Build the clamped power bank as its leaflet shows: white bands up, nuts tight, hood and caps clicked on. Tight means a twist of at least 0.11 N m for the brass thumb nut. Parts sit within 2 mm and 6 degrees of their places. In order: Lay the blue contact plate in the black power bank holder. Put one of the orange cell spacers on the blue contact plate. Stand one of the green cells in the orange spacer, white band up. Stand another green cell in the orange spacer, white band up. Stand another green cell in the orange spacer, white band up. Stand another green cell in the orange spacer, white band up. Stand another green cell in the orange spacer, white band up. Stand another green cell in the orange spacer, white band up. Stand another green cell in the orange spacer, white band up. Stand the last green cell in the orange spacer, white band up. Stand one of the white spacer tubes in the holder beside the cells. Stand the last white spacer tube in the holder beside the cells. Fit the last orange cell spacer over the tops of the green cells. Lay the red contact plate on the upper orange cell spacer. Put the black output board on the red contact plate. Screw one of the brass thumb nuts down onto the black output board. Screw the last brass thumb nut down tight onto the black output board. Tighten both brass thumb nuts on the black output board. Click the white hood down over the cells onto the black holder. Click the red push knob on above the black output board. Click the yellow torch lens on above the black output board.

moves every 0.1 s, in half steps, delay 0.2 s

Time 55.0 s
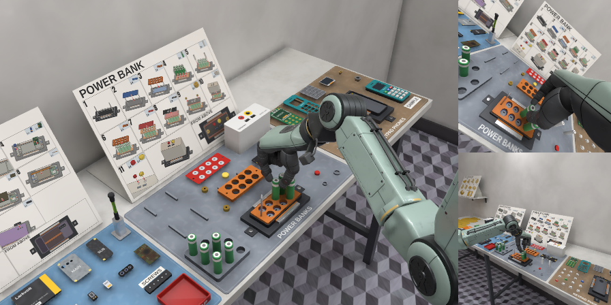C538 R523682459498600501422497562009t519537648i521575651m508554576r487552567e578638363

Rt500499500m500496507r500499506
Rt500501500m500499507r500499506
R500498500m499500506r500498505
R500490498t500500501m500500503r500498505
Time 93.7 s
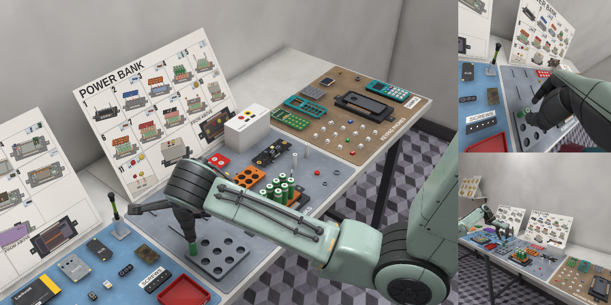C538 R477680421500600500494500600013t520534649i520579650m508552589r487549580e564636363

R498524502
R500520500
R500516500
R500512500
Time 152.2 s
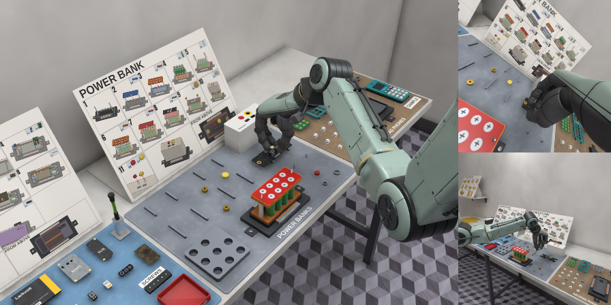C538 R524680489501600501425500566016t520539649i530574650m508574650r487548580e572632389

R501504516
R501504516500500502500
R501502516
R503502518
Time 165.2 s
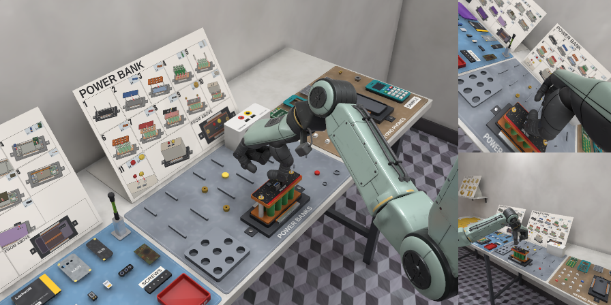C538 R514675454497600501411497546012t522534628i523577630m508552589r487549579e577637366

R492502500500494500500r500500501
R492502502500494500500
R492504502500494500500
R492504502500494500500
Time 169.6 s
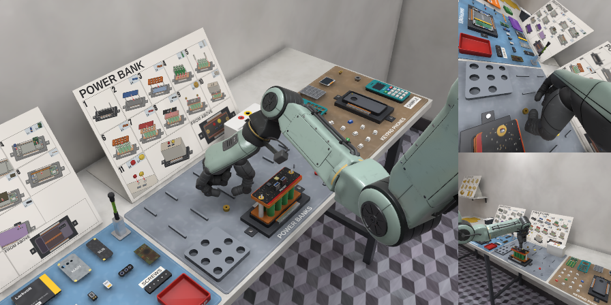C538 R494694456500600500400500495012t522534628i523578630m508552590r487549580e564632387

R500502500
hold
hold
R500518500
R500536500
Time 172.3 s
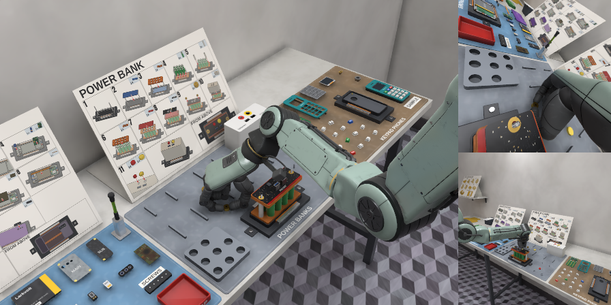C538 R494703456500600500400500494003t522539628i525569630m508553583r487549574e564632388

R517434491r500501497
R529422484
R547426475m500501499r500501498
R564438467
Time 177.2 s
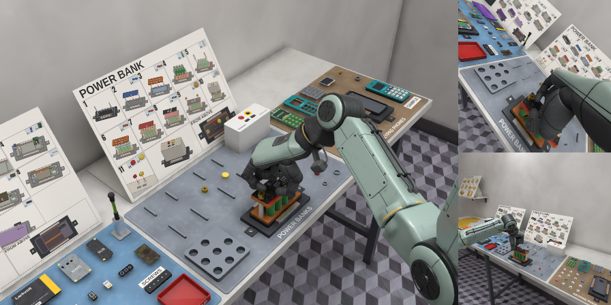C538 R517682448500600500407500536009t522536628i524573630m508554578r487550569e578638363

R485500481i499504501m500499506r500499506
R483500479t501502500m500499506r500499506
R477500483t502502500i500502501m500500504
R475502489
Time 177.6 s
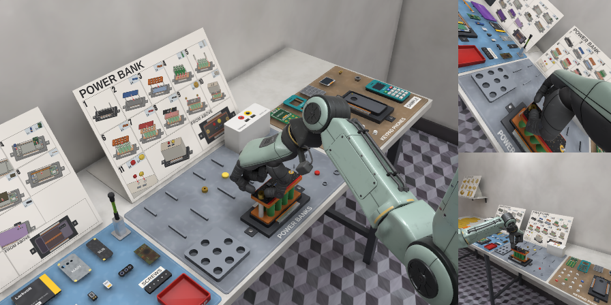C538 R512682445500600500407500536010t520535629i524575630m508552583r487549574e578638362

R502504492t502503498
R538502492t501503498
R542498500t500500499
R527498514t499499500m500500502r500499502
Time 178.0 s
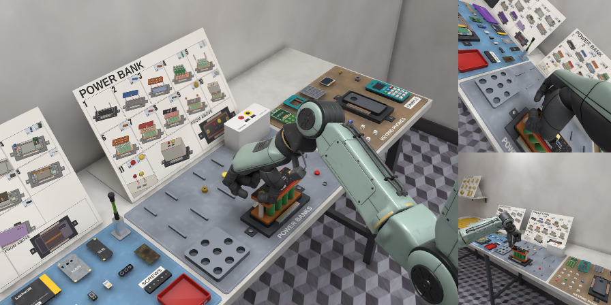C538 R512683443500600500407500536008t523537628i524576631m508553585r487549575e580638359

R515500521t499499501m500500503r500499503
R515502523500502498500
R521502517i500495498
R521500511
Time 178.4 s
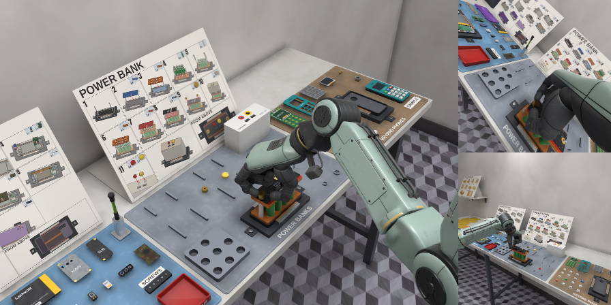C538 R517682445499600500407499536011t522537628i524580632m508552587r487548578e579638360

R493500510i500495498
R462500508i500496499
R460500500i500498499
R477500487i500501500m500500501r500500501
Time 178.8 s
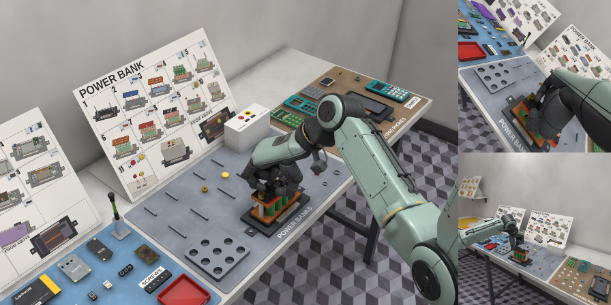C538 R516682448500600500407500537008t522536629i524575630m508553588r487548578e578638363

R487500479
R485500477i500502501
R477500483t503502499
R475502489
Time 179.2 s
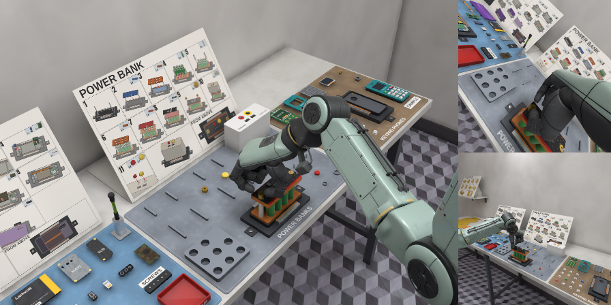C538 R513682445500600500407500537010t520535629i524575630m508552589r487548579e578638361

R505502490t502503498
R540500492t500502499
R544498502t499500500m500500501
R525498513
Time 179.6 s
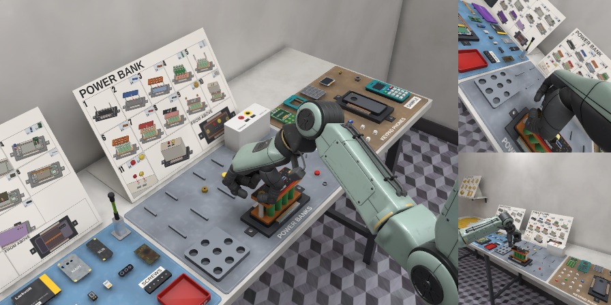C538 R512682442500600500407500537009t523537628i524576631m508553589r487548579e580638359

R513500519
R515502521
R521502517i500496498
R521502513i500495498
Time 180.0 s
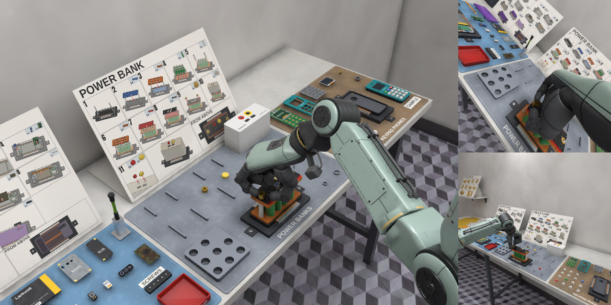C538 R517682445500600500407499537010t522537629i524579631m508553590r487548579e579638360

R493502510
R462502508i500496499
R460500500
R477500487i500501501
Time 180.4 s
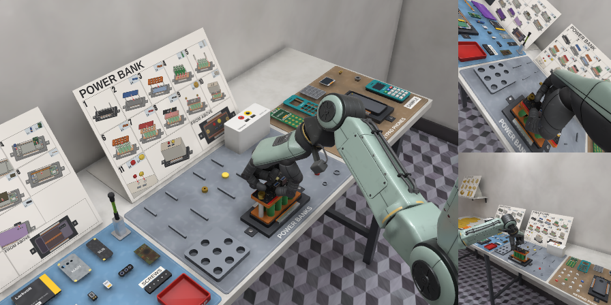C538 R517682448500600500407500537008t522536629i524575630m508553590r487548579e578638363

R487498479r500500501
R483500477
R475502483t502502499i500501500
R475502489
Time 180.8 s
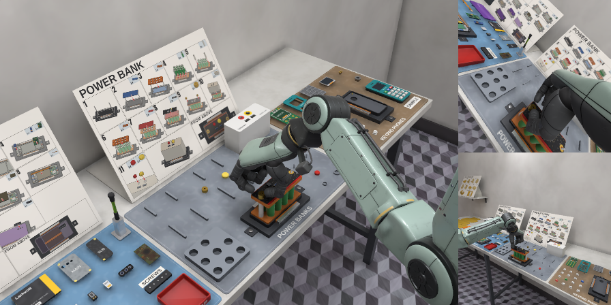C538 R513682445500600500407500537010t521535629i524575630m508553590r487548580e578638362

R503502490t502504498
R540502492
R544500502t500501500
R525498513t499499500
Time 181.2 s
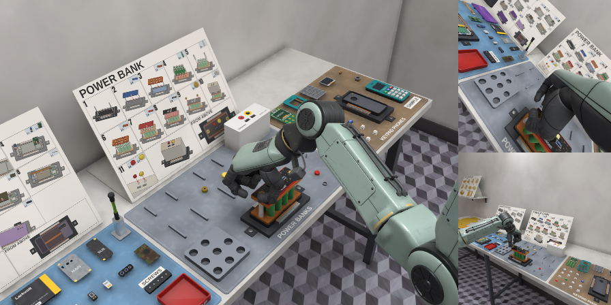C538 R512682442500600500407500537008t523537628i524576630m508553590r487548580e580638359

R515500519
R515502521
R521502517i500495499
R525500511i500495499
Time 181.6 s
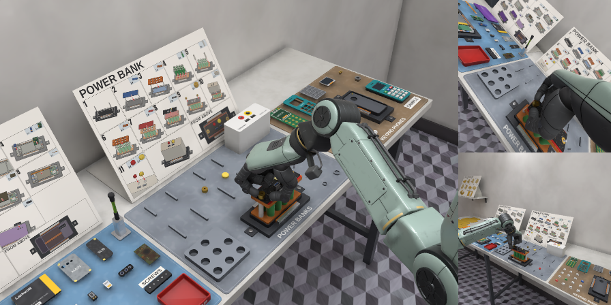C538 R517682445500600500407499537010t522537628i524580631m508553590r487548580e579638360

R518500505i500494498
hold
Ri500500499
Ri500502501
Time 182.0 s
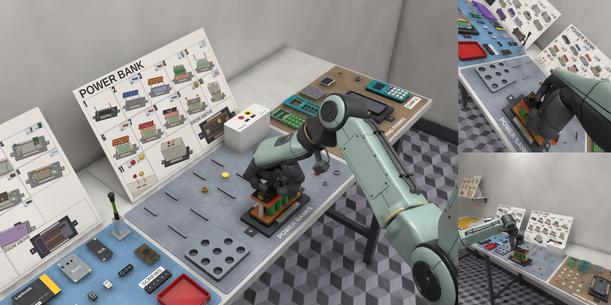C538 R521682447500600500407500537008t522537628i524574630m508553590r487548580e579638361

R500500500
hold
R488500501
R462502508
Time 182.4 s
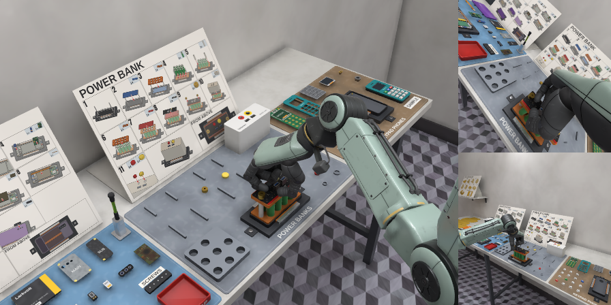C538 R521682447500600500407500537008t522537628i524576631m508553590r487548580e579638361

R454502505
R470500492
R485498481
R485498477
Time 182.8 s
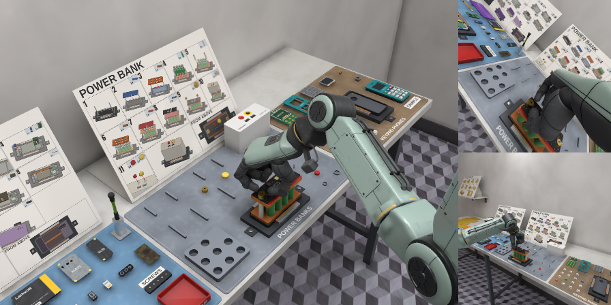C538 R514683448500600500407500537009t522536628i524576631m508553590r487548580e578638363

R479500479t502501500
R471502486
R486504491t503502499
R527504491t501503499
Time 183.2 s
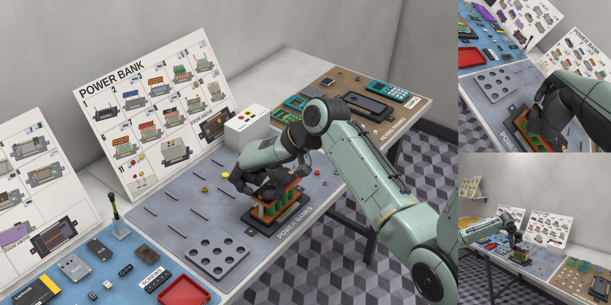C538 R511682444500600500407500537011t522534630i524576631m508553590r487548580e578638361

R546500495
R534498506t499500500
R517498517
R515502523
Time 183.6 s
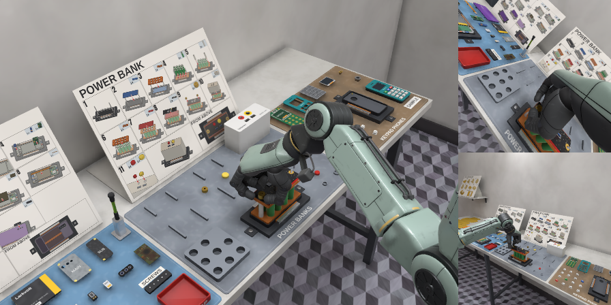C538 R515682442499600500407500537008t523537629i524577631m508553590r487548580e580638358

R519502521i500496498
R525502515i500495498
R509500511
R473500509i500495498
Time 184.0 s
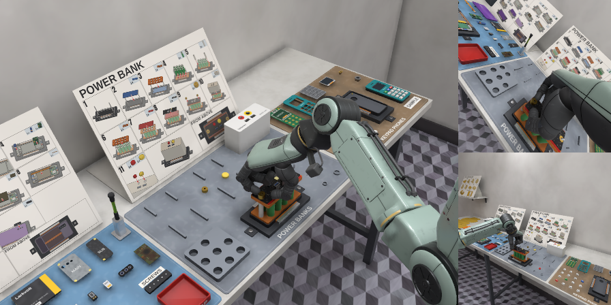C538 R518682447500600500407500537010t522537629i523579631m508553590r487548580e579638361

R456500504
R468500492i499500500
R483500483i500502501
R487500479
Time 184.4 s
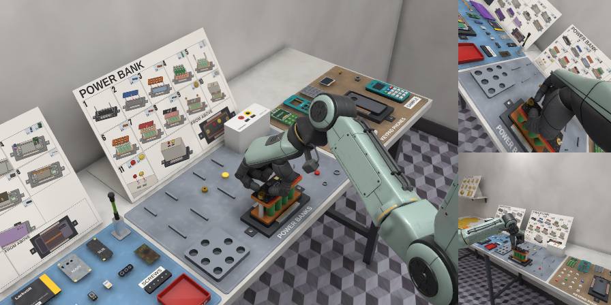C538 R513683447500600500407500537009t521536629i524574629m508553590r487548580e578638363

R481500479t502502499
R473502484
R487502489t503503498
R525502491t502504498
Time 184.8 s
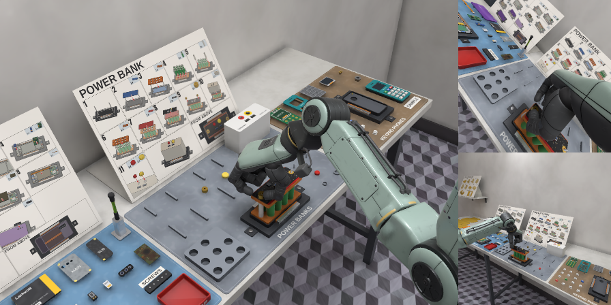C538 R510682443500600500407500537011t522534630i524576630m508553590r487548580e578638361

R544502496t500501499
R534500506t499500500
R519498517t499499501
R515500523
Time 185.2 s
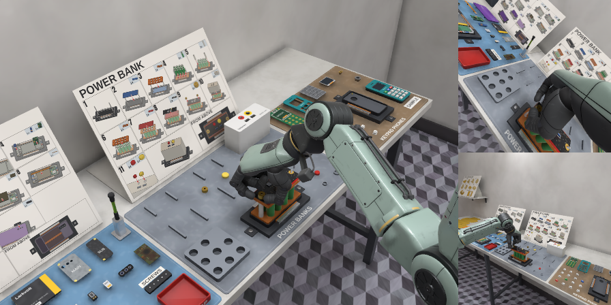C538 R515683442500600500407500537008t523538628i524577631m508553590r487548580e580638358

R517502521i500495498
R523502515
R509502511i500495499
R473500509i500495499
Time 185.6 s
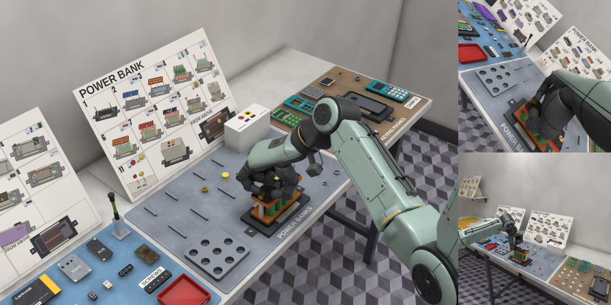C538 R519682447500600500407500537010t522536629i523578631m508553590r487548580e579638361

R458500504
R468500492i499500500
R483500483i500502501
R485498479
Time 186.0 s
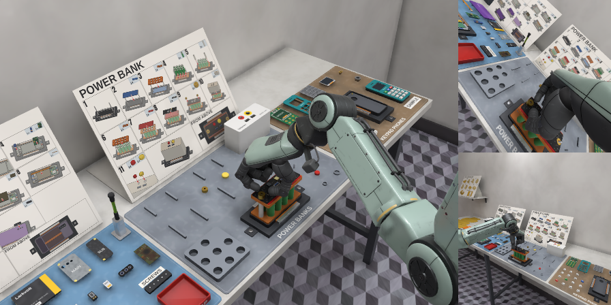C538 R514683448500600500407500537008t522537629i524574630m508553590r487548580e578638363

R481500479t502502499
R473502484i500501500
R487502489t503503498
R525502491t501504498
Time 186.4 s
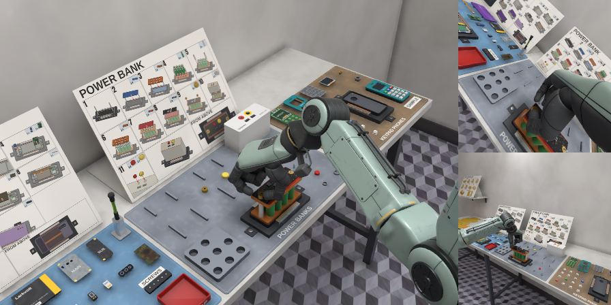C538 R511682444500600500407500537011t521534630i524576631m508553590r487548580e578638361

R544500496t500501500
R534500506
R519500517
R515502523
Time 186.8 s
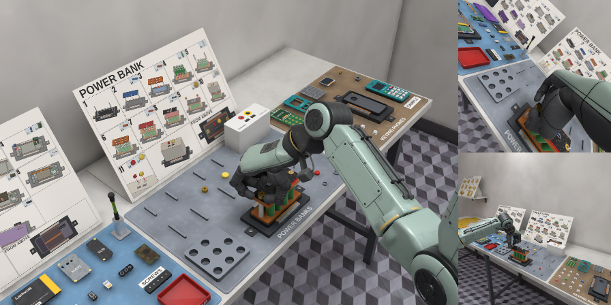C538 R515682443500600500407500537008t523538628i524577631m508553590r487548580e580638358

R517502519i500496498
R523502513i500495498
R509500511
R473500511i500495499
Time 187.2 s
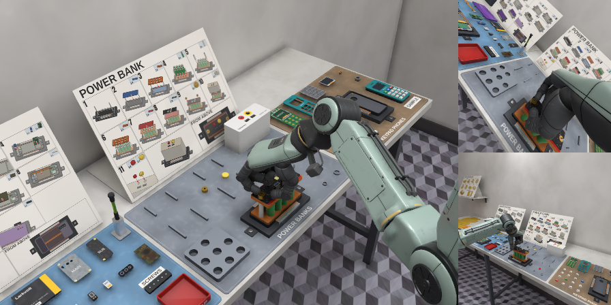C538 R519682447500600500407500537010t523537629i523579631m508553590r487548580e579638361

R458500506
R468500492i500500501
R483500481i500502501
R485500477i500502500
